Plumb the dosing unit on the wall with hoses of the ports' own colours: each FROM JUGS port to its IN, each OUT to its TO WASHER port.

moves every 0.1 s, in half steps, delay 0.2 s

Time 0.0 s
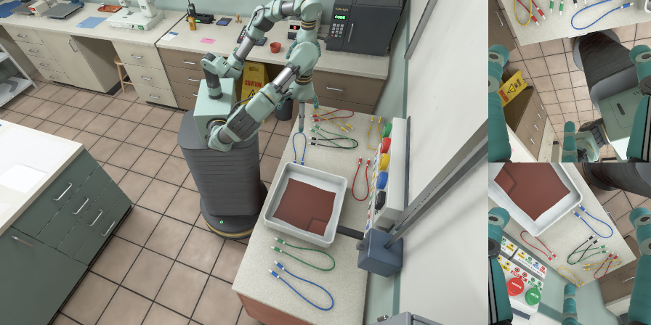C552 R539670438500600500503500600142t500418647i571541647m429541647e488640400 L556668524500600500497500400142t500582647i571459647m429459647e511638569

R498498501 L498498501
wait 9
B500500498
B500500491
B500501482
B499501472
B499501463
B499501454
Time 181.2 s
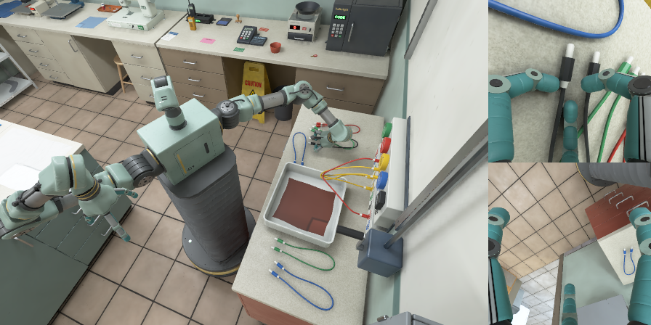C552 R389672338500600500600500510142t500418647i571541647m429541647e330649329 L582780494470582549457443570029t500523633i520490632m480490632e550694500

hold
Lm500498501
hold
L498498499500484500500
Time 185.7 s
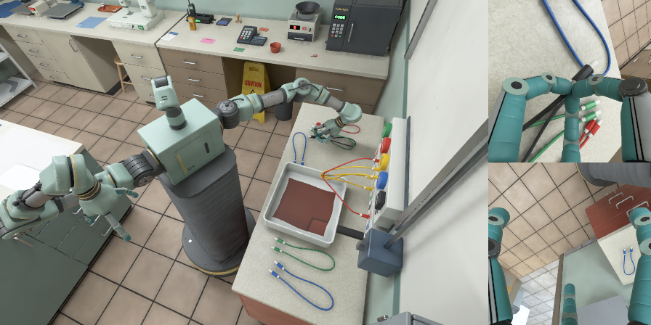C552 R389672338500600500600500510142t500418647i571541647m429541647e330649329 L580766493445582516421443522003t500512631i509499634m492499634e549692502

L508482488488522497500
L513476483483534495500
L521468477479546492500
L527458471474558490500
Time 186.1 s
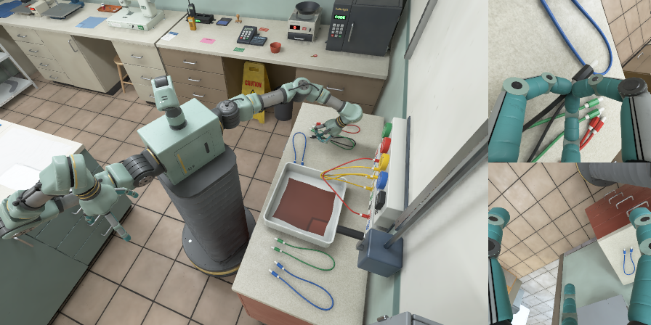C552 R389672338500600500600500510142t500418647i571541647m429541647e330649329 L581765492447583516422444529003t500512631i509499635m492499634e549691502

L535450466470570487500
L540442464469580485500
L543434460470586483500
L545424459472590481500
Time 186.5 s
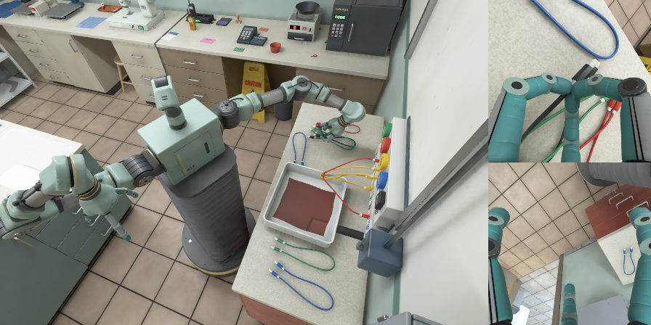C552 R389672338500600500600500510142t500418647i571541647m429541647e330649329 L586760488456588519433453558003t500511631i509499635m492499634e549689503

L547418460477592479500t500499500i489502494m510502494
L549410462480592475500i489503493
L550404465485592473500t500498499i488503492m512503493
L549394468490592470500t500497499i487504491m513503492
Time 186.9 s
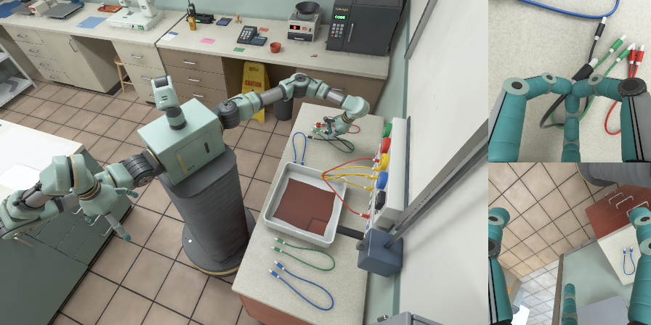C552 R389672338500600500600500510142t500418647i571541647m429541647e330649329 L593751482472594521461469586003t500511631i509499635m492499634e548687505

L546386470495590467500t500499500i490502494m510502494
L543380475499588466500i489502493m511502494
L540374478504586464500t500498499i487503492m512503493
L536370485511582462500i486504491m513504492
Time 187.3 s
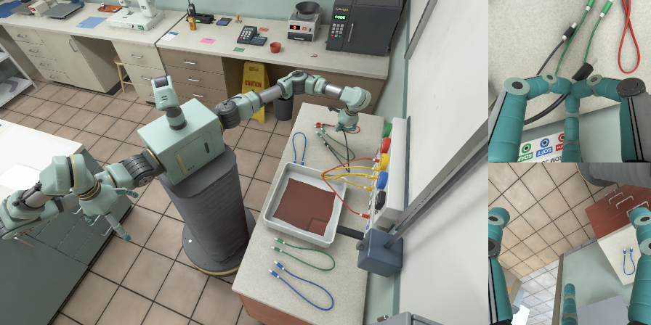C552 R389672338500600500600500510142t500418647i571541647m429541647e330649329 L603734476502598521511479597002t500510631i509499635m492499634e547684507

L532364491516578461500t500496498i485505490m514504490
L526360497519574458500t500495497i484505488m515505489
L518358501523568459500i483506487m516505488
L510356507525562457500t500495497
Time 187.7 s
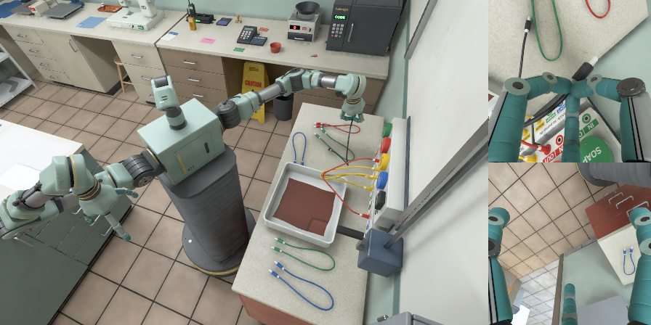C552 R389672338500600500600500510142t500418647i571541647m429541647e330649329 L610713473531594517548469582002t500510631i508499635m492500635e546682509

L505356512529556457500m517505488
L499358518532550455500
L491358524534544456500
L485362529536538456500
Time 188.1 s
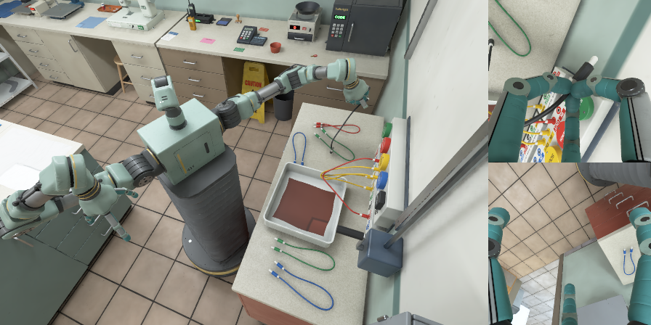C552 R389672338500600500600500510142t500418647i571541647m429541647e330649329 L614691473557581513564447555002t500510631i508500635m492500635e544681512

L478366533536532456500
L475376536535526460500
L473388536532520463500
L474404532528516469500
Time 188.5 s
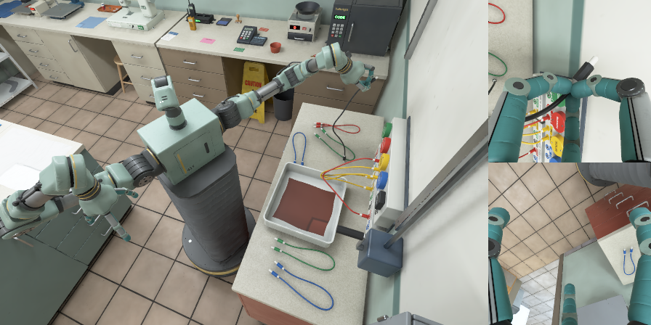C552 R389672338500600500600500510142t500418647i571541647m429541647e330649329 L613668477577563511558424529002t500510631i508500635m492500635e542680514

L475420528522512473500
L481440523518508480500
L485456516512506487500
L488472511509504492500
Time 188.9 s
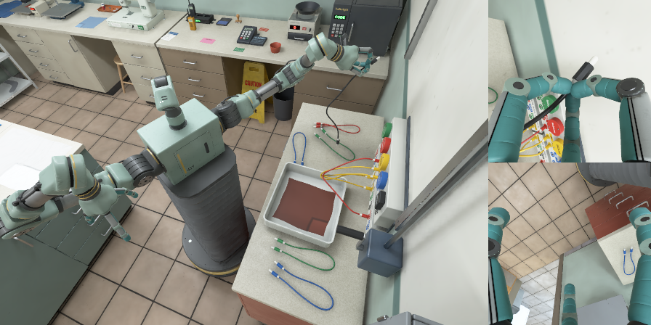C552 R389672338500600500600500510142t500418647i571541647m429541647e330649329 L610652482588545512545411509002t500510631i508500635m492500635e541680516

L492484506504502495500
hold
hold
hold
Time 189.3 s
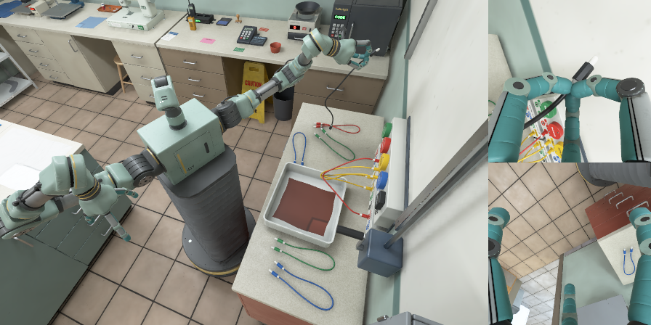C552 R389672338500600500600500510142t500418647i571541647m429541647e330649329 L608646484591539512539408503002t500510631i508500635m492500635e541679516

hold
hold
hold
hold
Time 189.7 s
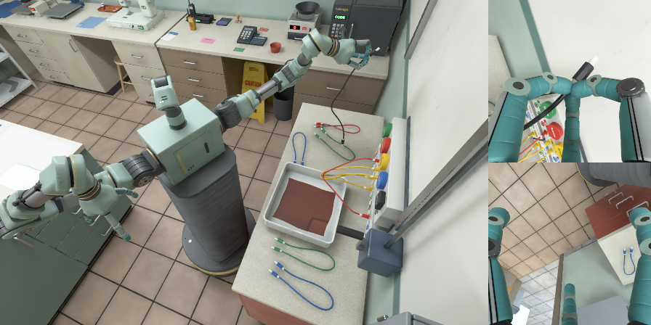C552 R389672338500600500600500510142t500418647i571541647m429541647e330649329 L608646485591539512539408503002t500510631i508500635m492500635e541680516

L498496501
hold
hold
hold
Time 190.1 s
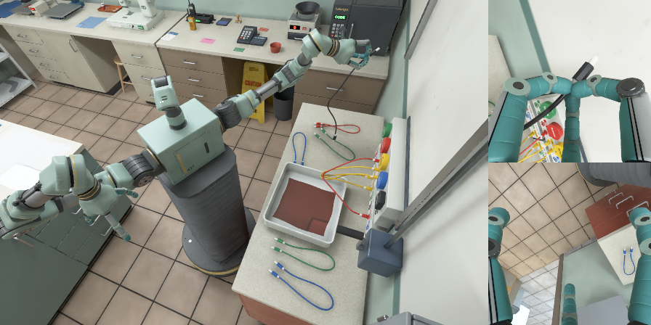C552 R389672338500600500600500510142t500418647i571541647m429541647e330649329 L608646485591539512539408503002t500510631i508500635m492500635e541680516

hold
hold
hold
hold
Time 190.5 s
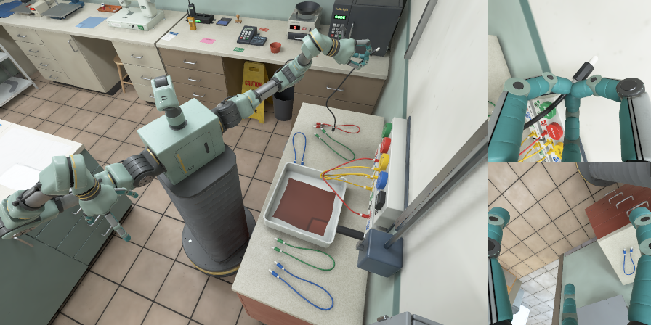C552 R389672338500600500600500510142t500418647i571541647m429541647e330649329 L608646485591539512539408503002t500510631i508500635m492500635e541680516

hold
hold
hold
hold
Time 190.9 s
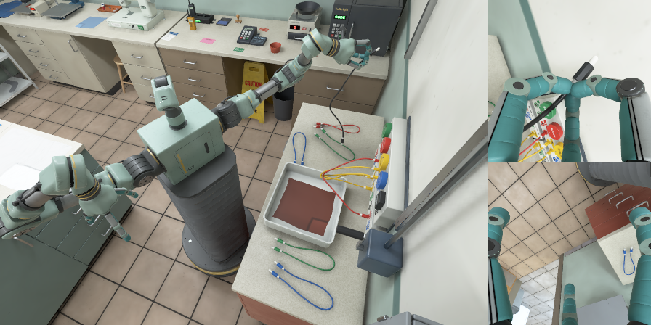C552 R389672338500600500600500510142t500418647i571541647m429541647e330649329 L608646485591539512539408503002t500510631i508500635m492500635e541680516

hold
hold
hold
hold
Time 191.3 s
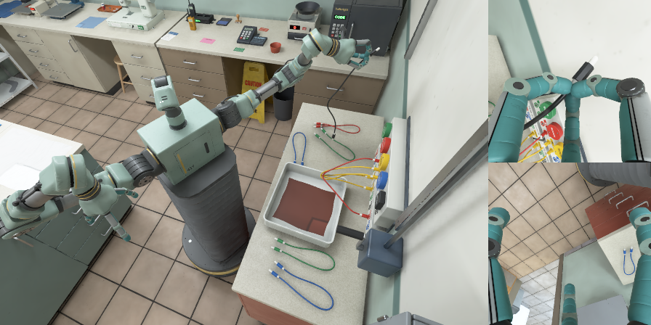C552 R389672338500600500600500510142t500418647i571541647m429541647e330649329 L608646485591539512539408503002t500510631i508500635m492500635e541680516

hold
hold
hold
hold
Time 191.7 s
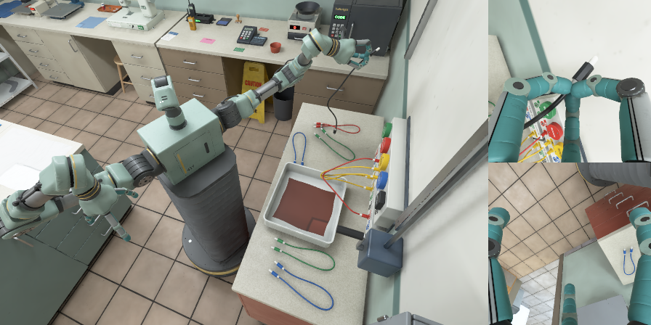C552 R389672338500600500600500510142t500418647i571541647m429541647e330649329 L608646485591539512539408503002t500510631i508500635m492500635e541680516

hold
hold
hold
hold
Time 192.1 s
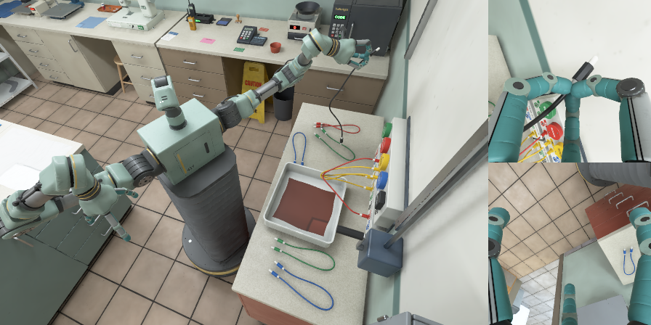C552 R389672338500600500600500510142t500418647i571541647m429541647e330649329 L608646485591539512539408503002t500510631i508500635m492500635e541680516

hold
hold
hold
hold
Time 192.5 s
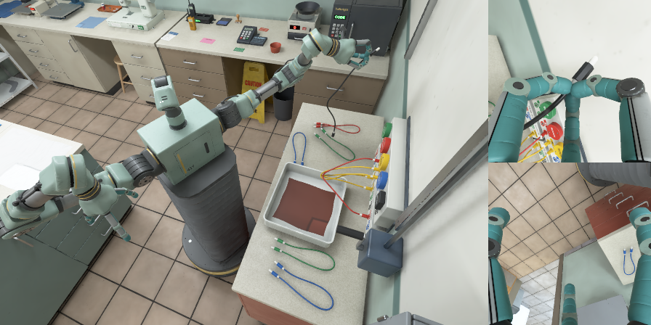C552 R389672338500600500600500510142t500418647i571541647m429541647e330649329 L608646485591539512539408503002t500510631i508500635m492500635e541680516

hold
hold
hold
hold
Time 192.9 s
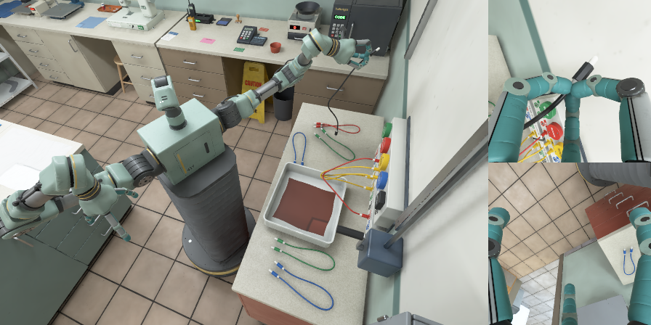C552 R389672338500600500600500510142t500418647i571541647m429541647e330649329 L608646485591539512539408503002t500510631i508500635m492500635e541680516

hold
hold
hold
hold
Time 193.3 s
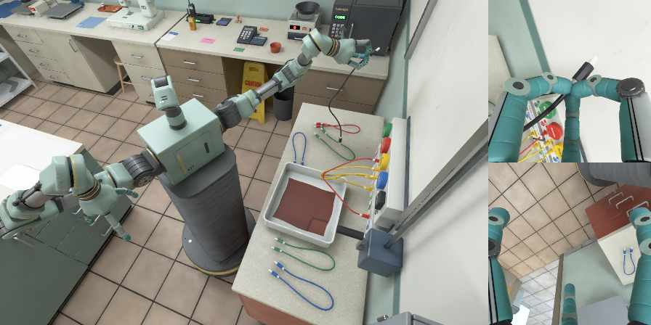C552 R389672338500600500600500510142t500418647i571541647m429541647e330649329 L608646485591539512539408503002t500510631i508500635m492500635e541680516

hold
hold
hold
hold
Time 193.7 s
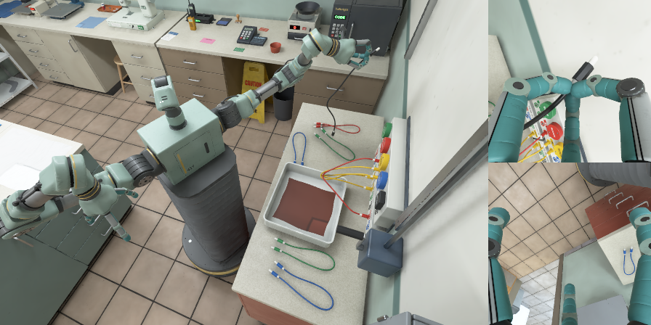C552 R389672338500600500600500510142t500418647i571541647m429541647e330649329 L608646485591539512539408503002t500510631i508500635m492500635e541680516

hold
hold
hold
hold
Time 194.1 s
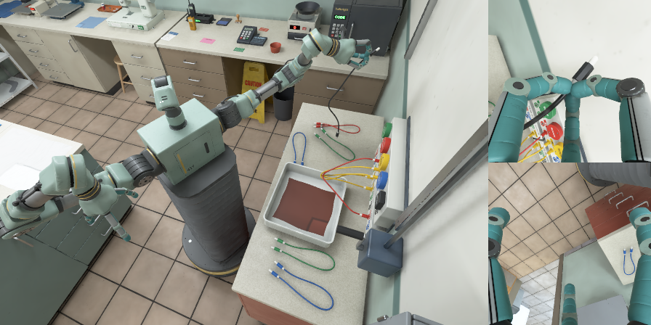C552 R389672338500600500600500510142t500418647i571541647m429541647e330649329 L608646485591539512539408503002t500510631i508500635m492500635e541680516

hold
hold
hold
hold
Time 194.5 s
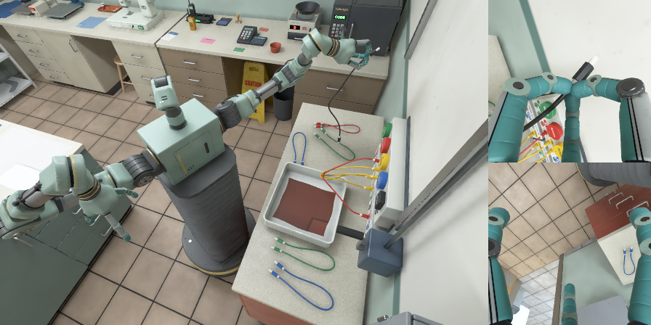C552 R389672338500600500600500510142t500418647i571541647m429541647e330649329 L608646485591539512539408503002t500510631i508500635m492500635e541680516

hold
hold
hold
hold
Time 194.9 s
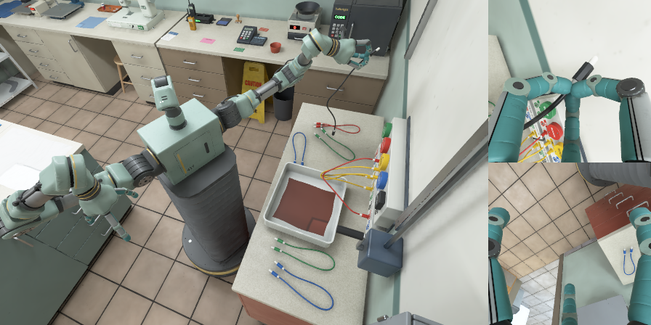C552 R389672338500600500600500510142t500418647i571541647m429541647e330649329 L608646485591539512539408503002t500510631i508500635m492500635e541680516

hold
hold
hold
hold
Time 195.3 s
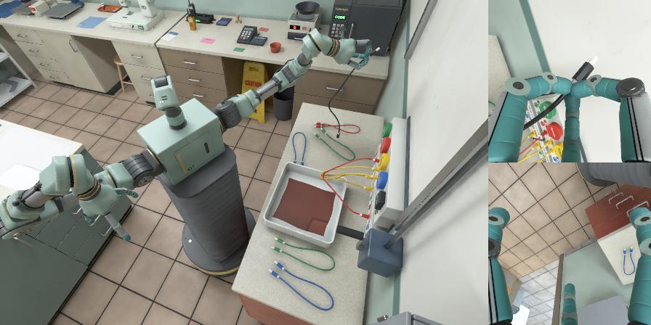C552 R389672338500600500600500510142t500418647i571541647m429541647e330649329 L608646485591539512539408503002t500510631i508500635m492500635e541680516

hold
hold
hold
hold
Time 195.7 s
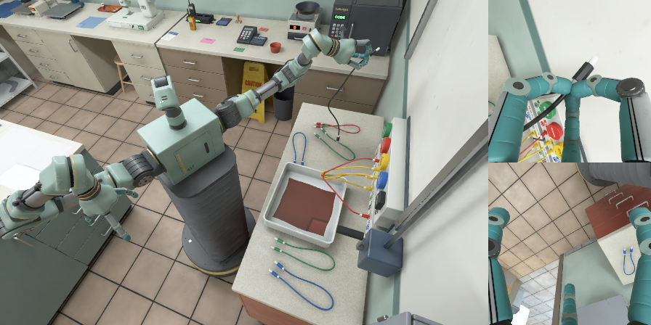C552 R389672338500600500600500510142t500418647i571541647m429541647e330649329 L608646485591539512539408503002t500510631i508500635m492500635e541680516

hold
hold
hold
hold
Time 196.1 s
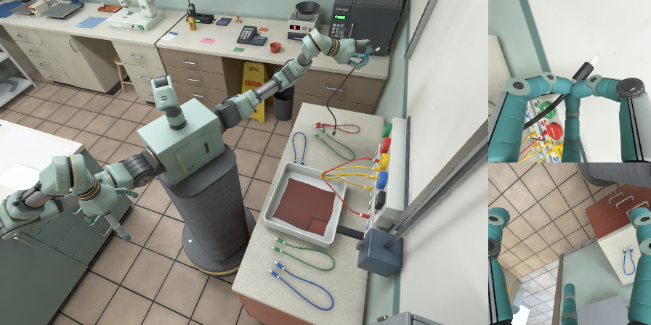C552 R389672338500600500600500510142t500418647i571541647m429541647e330649329 L608646485591539512539408503002t500510631i508500635m492500635e541680516

hold
hold
hold
hold
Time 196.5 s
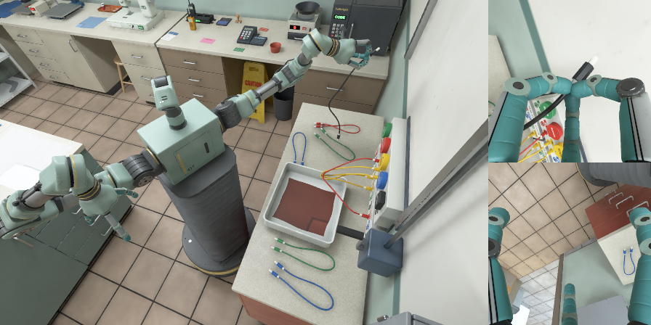C552 R389672338500600500600500510142t500418647i571541647m429541647e330649329 L608646485591539512539408503002t500510631i508500635m492500635e541680516

hold
hold
hold
hold
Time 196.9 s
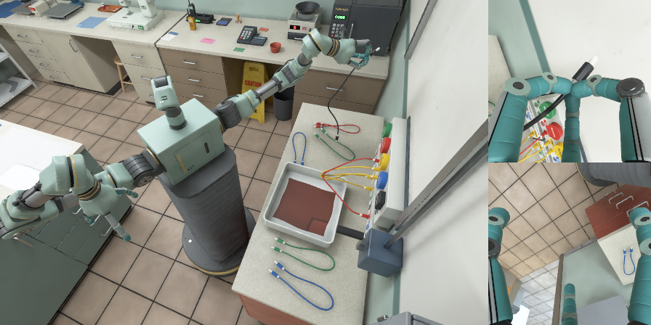C552 R389672338500600500600500510142t500418647i571541647m429541647e330649329 L608646485591539512539408503002t500510631i508500635m492500635e541680516

hold
hold
hold
hold
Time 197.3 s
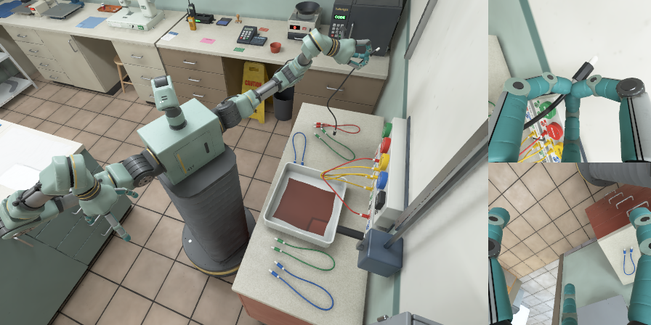C552 R389672338500600500600500510142t500418647i571541647m429541647e330649329 L608646485591539512539408503002t500510631i508500635m492500635e541680516

hold
hold
hold
hold
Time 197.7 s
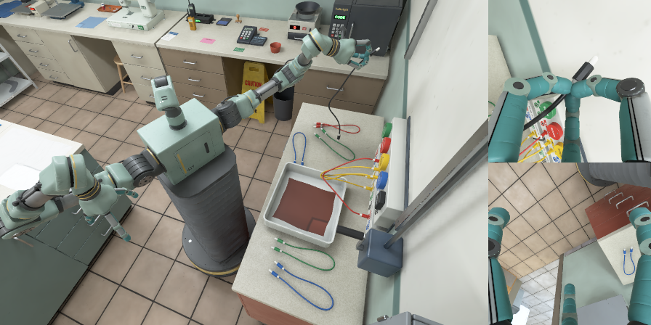C552 R389672338500600500600500510142t500418647i571541647m429541647e330649329 L608646485591539512539408503002t500510631i508500635m492500635e541680516

hold
hold
hold
hold
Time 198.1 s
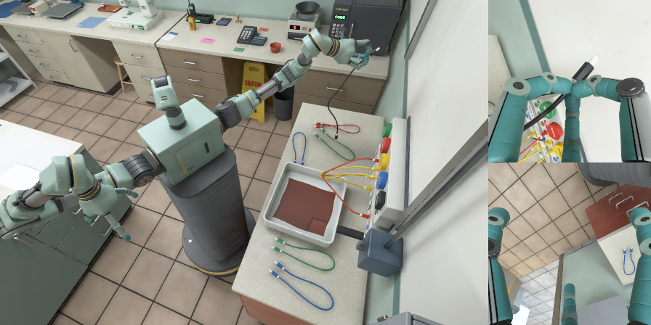C552 R389672338500600500600500510142t500418647i571541647m429541647e330649329 L608646485591539512539408503002t500510631i508500635m492500635e541680516

hold
hold
hold
hold
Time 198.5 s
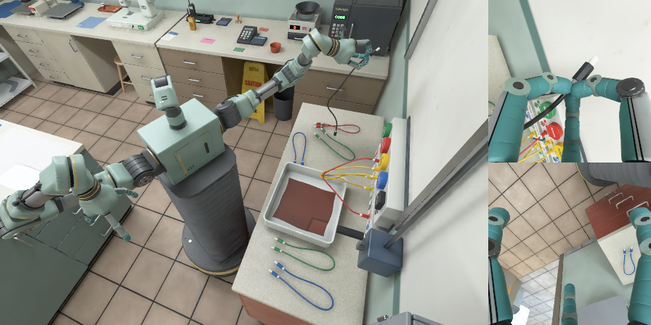C552 R389672338500600500600500510142t500418647i571541647m429541647e330649329 L608646485591539512539408503002t500510631i508500635m492500635e541680516

hold
hold
hold
hold
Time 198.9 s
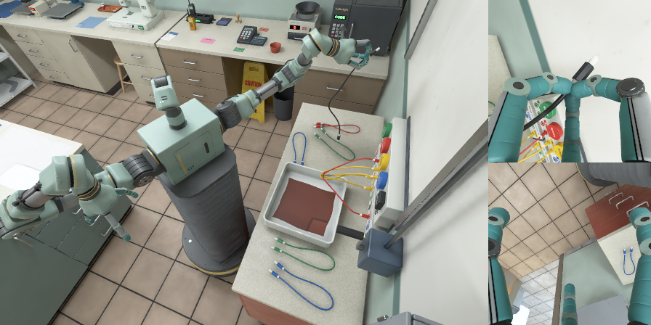C552 R389672338500600500600500510142t500418647i571541647m429541647e330649329 L608646485591539512539408503002t500510631i508500635m492500635e541680516

hold
hold
hold
hold
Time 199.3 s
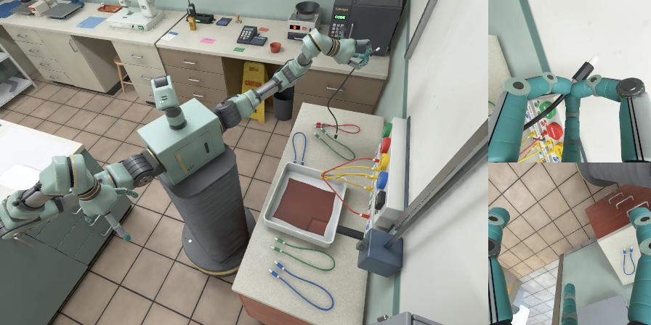C552 R389672338500600500600500510142t500418647i571541647m429541647e330649329 L608646485591539512539408503002t500510631i508500635m492500635e541680516

hold
L494500500500502506500
L489504501499506512500
L484510499497510524500
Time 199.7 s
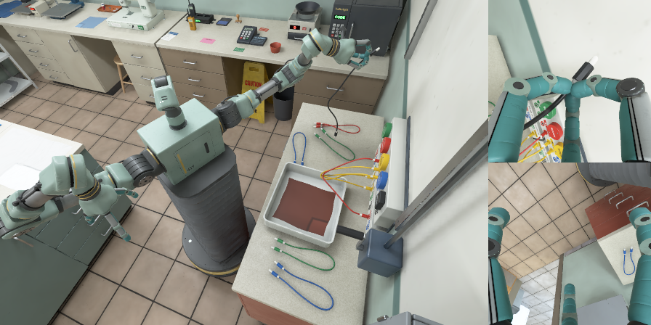C552 R389672338500600500600500510142t500418647i571541647m429541647e330649329 L608646485591539512539408503002t500510631i508500635m492500635e541680516

L477518500496516536500
L468528497497524547500
L461538491499530552500
L459540484501536546500
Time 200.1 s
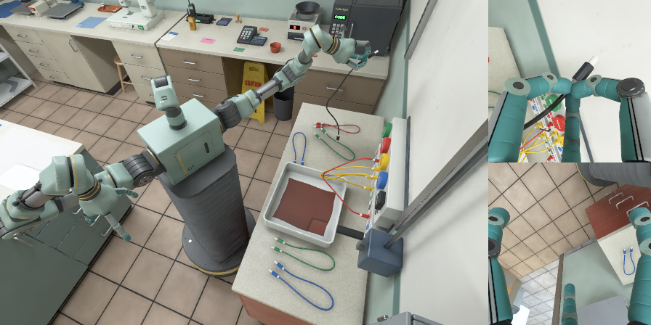C552 R389672338500600500600500510142t500418647i571541647m429541647e330649329 L607648484587549507549413502002t500510631i508500635m492500635e541678515

L459542477503536538500
L458542473503538532500
L449552462504542528500
L439566447504554522500
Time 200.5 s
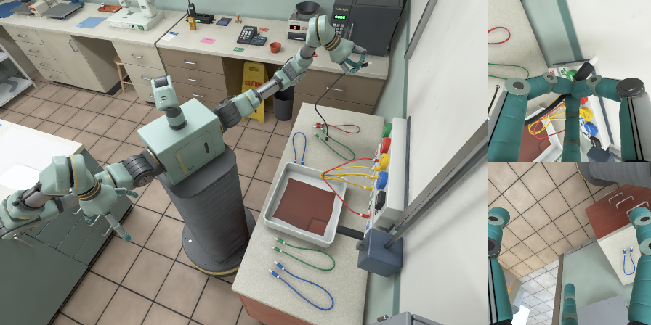C552 R389672338500600500600500510142t500418647i571541647m429541647e330649329 L601655482572569493569428491002t500510631i508500635m492500635e542676514

L426580426502564513500
L420588412501572504500
L416592402497576497500
Re502500499 L413594397493580494500e474578532
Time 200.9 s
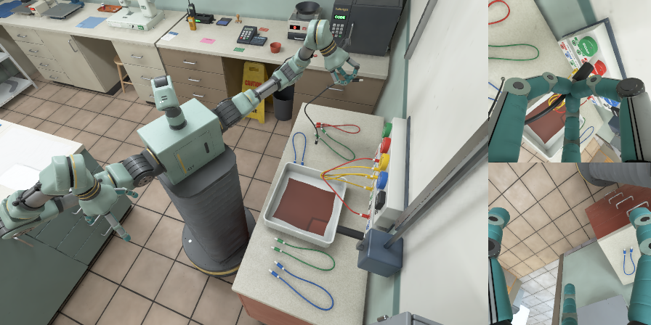C552 R389672338500600500600500510142t500418647i571541647m429541647e330649329 L592666473558578478573438470002t500510631i508500635m492500635e539679518

L414594396490582491500e473582528
L414594394488582490500e475574520
L415594392488582492500e476568518
L417596392487580494500
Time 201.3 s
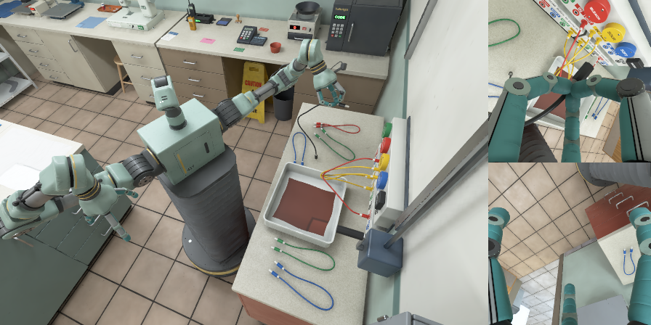C552 R389672338500600500600500510142t500418647i571541647m429541647e330650329 L578681457545577454553436444002t500510631i508500635m492500635e535691524

L423592392489574495500
L433588393488564497500
L452580392492546498500
L475572395494524498500
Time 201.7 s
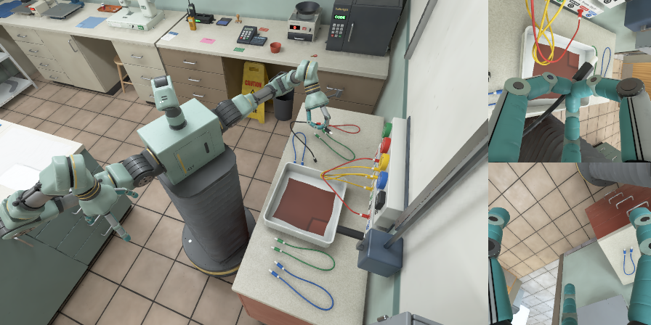C552 R389672338500600500600500510142t500418647i571541647m429541647e330650329 L565697439523573435523431431002t500510631i508500635m492500635e532701526

L504560395501496498500
L531548394504470499500
L558536394510444501500
L579526394512422503500e575362386
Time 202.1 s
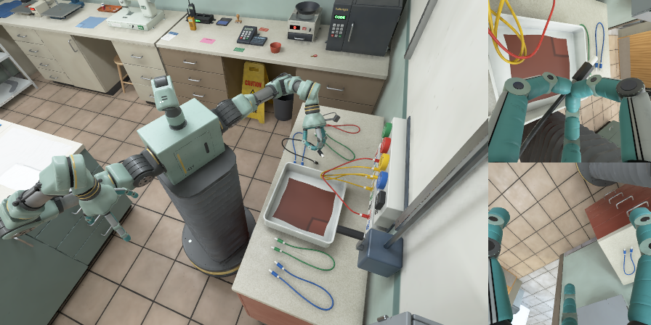C552 R389672338500600500600500510142t500418647i571541647m429541647e330650329 L559709421510571430510429430002t500510631i508500635m492500635e535698523

L594524394511410505500e577366352
L597528395510406507500e571384327
L598542401508410507500
L594558413507418504500e548448320
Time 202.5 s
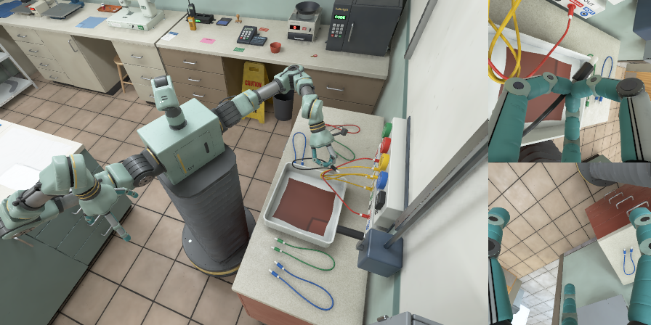C552 R389672338500600500600500510142t500418647i571541647m429541647e330649329 L571715406532576443537435434002t500510631i508500635m492500635e545678509

L586578427503432503500e538488342
L575600443501446502500e531522367
L562614458499460502500e523540392
L550624471500474500500e518550411
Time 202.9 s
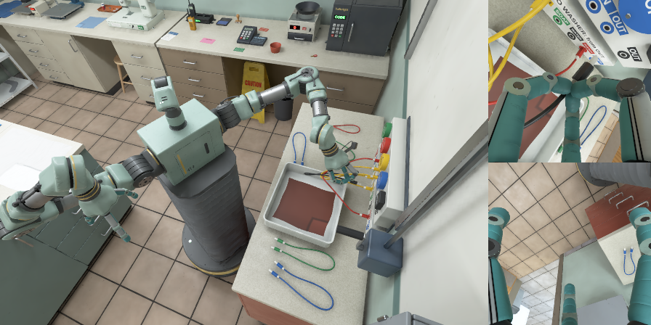C552 R389672337500600500600500510142t500418647i571541647m429541647e330650329 L587724392550580466566440454002t500510631i508500635m492500635e554667482

L537616482501484498500
L526602489
L516578494
L511556497
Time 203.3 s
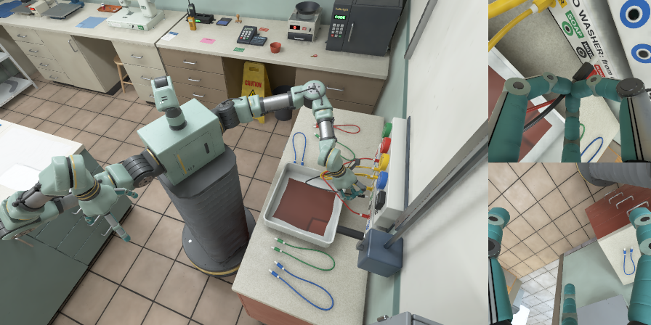C552 R389672338500600500600500510142t500418647i571541647m429541647e330650329 L596743386554581476574441467002t500510631i508500635m492500635e557673467

L504534499498500499500t500496497i484505489m515504489
hold
L499504502
Lt500495497m516504489
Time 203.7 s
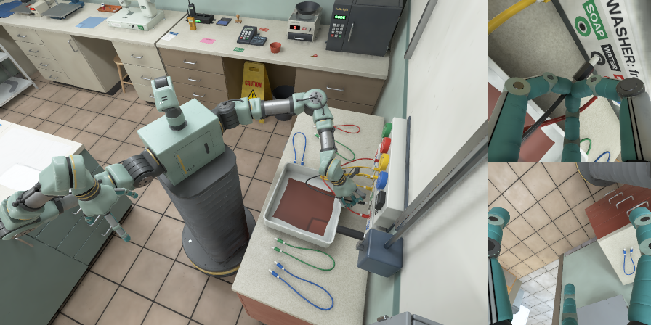C552 R389672338500600500600500510142t500418647i571541647m429541647e330650329 L599755385555580477574441468002t500510631i508500635m492500635e558679463

L499498502i484505488
Lm516505489
Lm516505488
Li483505487m517505488
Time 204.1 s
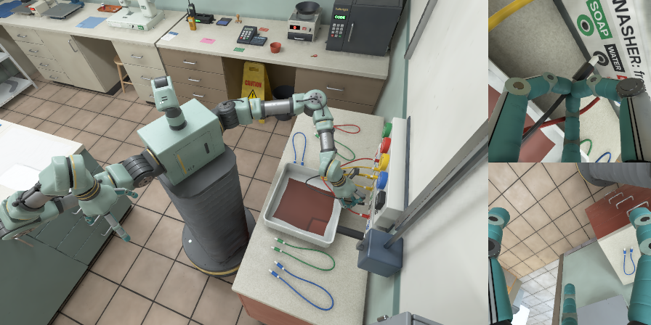C552 R389672338500600500600500510142t500418647i571541647m429541647e330650329 L599755385555580477574440468002t500510631i508500635m492500635e558679463

L499498502t500494496
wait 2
L499498502501506502500
L500498500502514507500
L502496501503520511500
